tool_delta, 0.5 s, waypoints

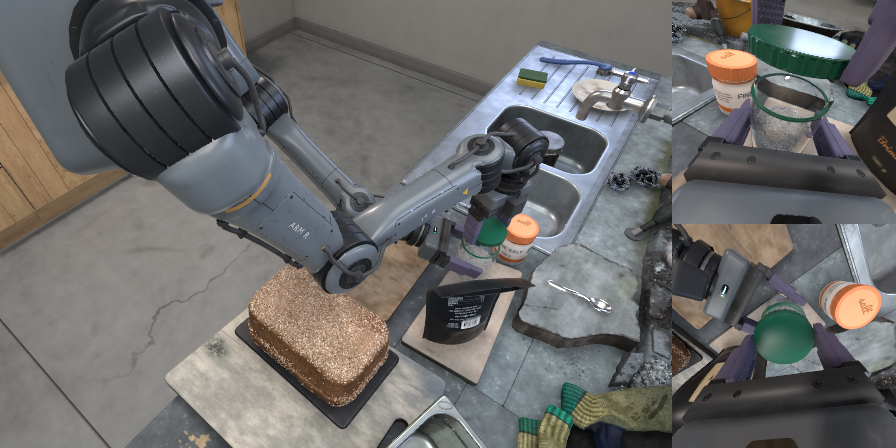R 304 653 574, 0 100 0, 87 0 49, 79. L 303 744 574, 92 26 -28, -29 0 -96, 81. Base. Camera 817, 0 74 67, 100 0 0

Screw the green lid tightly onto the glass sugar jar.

R499499533500500501490 L500500500500500500490 B500500500
